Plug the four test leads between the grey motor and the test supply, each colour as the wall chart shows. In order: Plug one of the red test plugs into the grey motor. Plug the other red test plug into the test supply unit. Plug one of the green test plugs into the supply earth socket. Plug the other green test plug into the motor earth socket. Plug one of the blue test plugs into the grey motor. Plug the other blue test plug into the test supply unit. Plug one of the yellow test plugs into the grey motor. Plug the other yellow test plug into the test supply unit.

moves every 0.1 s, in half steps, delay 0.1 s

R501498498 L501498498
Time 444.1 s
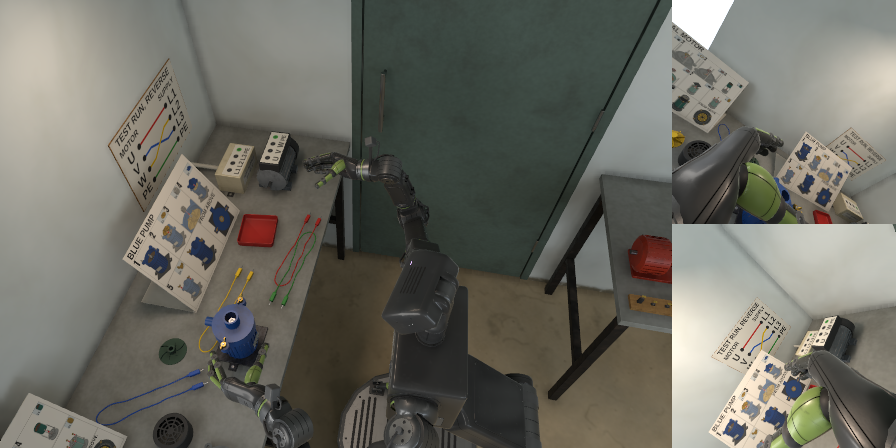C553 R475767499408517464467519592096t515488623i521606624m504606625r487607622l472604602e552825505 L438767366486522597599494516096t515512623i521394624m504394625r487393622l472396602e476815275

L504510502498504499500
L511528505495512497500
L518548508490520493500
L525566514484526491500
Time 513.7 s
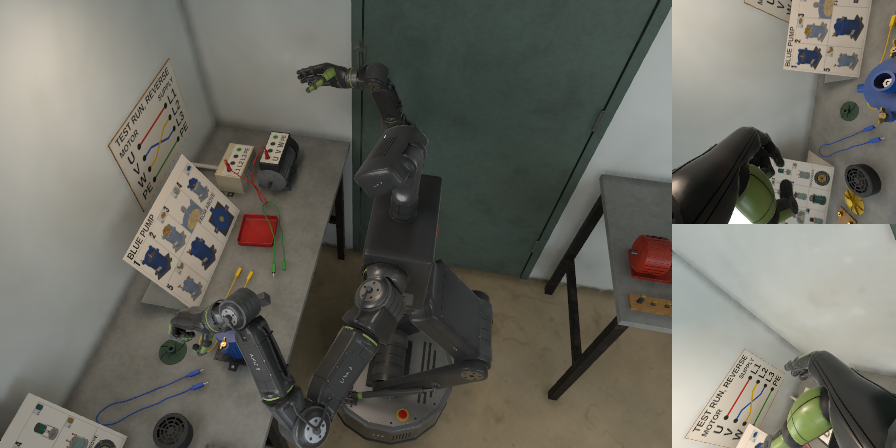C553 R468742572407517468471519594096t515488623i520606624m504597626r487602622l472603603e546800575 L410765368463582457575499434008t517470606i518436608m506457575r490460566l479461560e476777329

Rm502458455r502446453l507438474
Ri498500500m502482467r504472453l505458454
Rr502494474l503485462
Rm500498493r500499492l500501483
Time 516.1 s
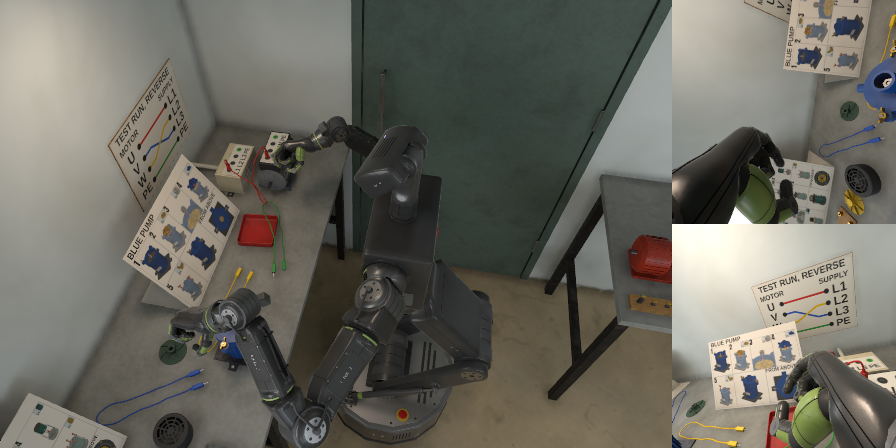C553 R447796522461558429409485538005t518532605i518561606m506543573r490540565l479539558e545822559 L410765368463582457575499434008t517470606i518436608m506457575r490460566l479461560e476777329

R485574442521474497500
R487574443521474497500
R488572444524474496500
R492572446524474496500
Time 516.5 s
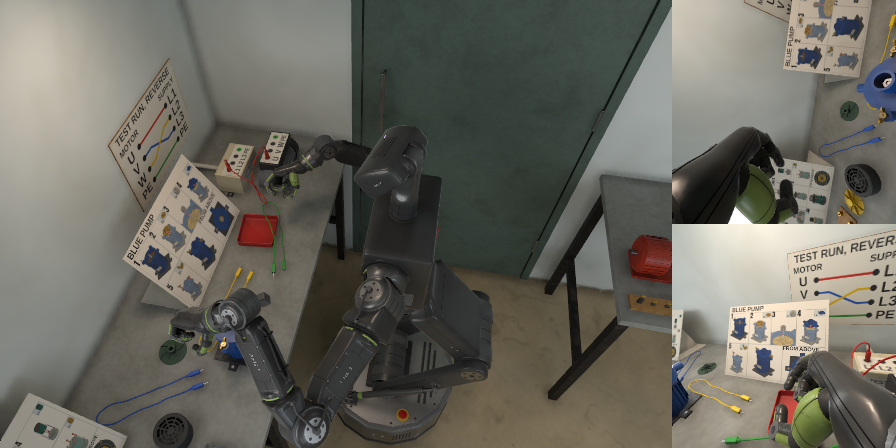C553 R444814509477571433403483515010t518529606i518565608m506543574r490540566l479539560e541823558 L410765368463582457575499434008t517470606i518436608m506457575r490460566l479461560e476777329

R494572446523474497500
R497566450521476498500
R501556459519480498500
R504546467516484499500
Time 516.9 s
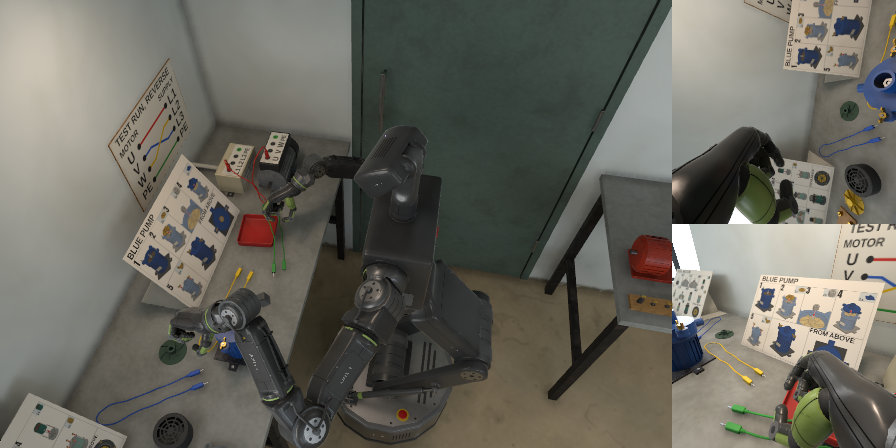C553 R443829498491581443401484493010t518529606i518565608m506543574r490540566l479539560e535826555 L410765367463582457575499434008t517470606i518436608m506457575r490460566l479461560e476777329

R504532478512488499500
R502520486507492499500
R503506495
hold
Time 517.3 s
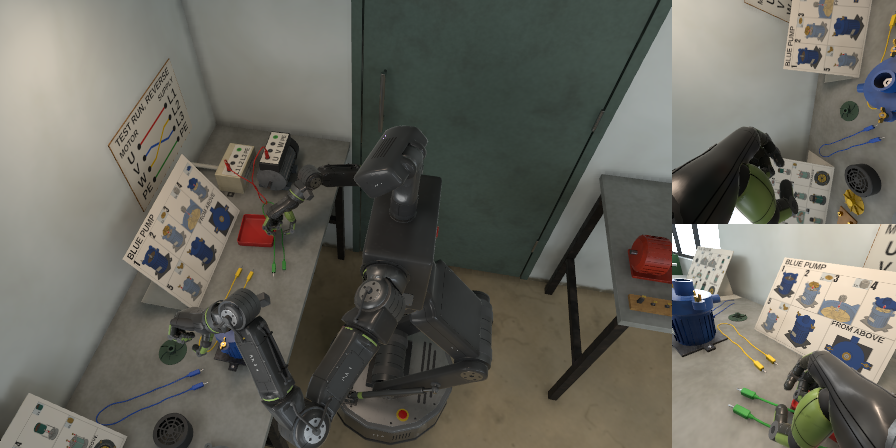C553 R444836493496586449402486484010t518529606i518565608m506543574r490540566l479539560e533826554 L410765367463582457575499434008t517470606i518436608m506457575r490460566l479461560e476777329

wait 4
R504498502
hold
hold
hold
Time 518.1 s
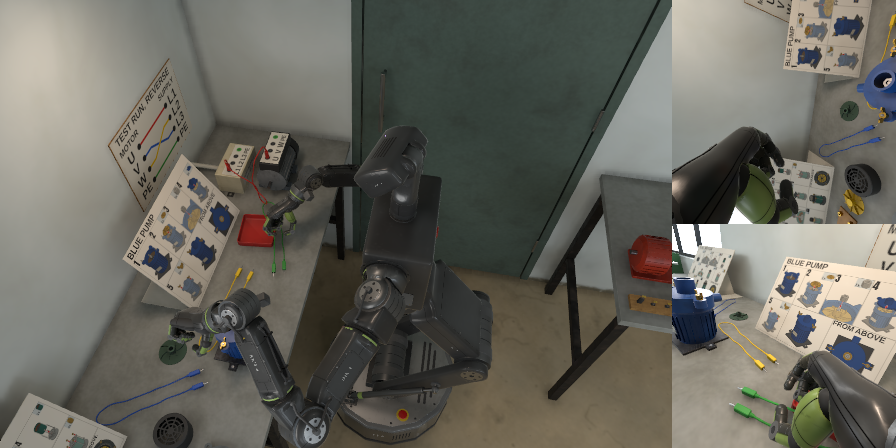C553 R444836494496586449402486484010t518529606i518565608m506543574r490540566l479539560e533826554 L410765367463582457575499434008t517470606i518436608m506457575r490460566l479461560e476777329

R505514485
R507530470500502500500
R508538464500504500500
R509538462
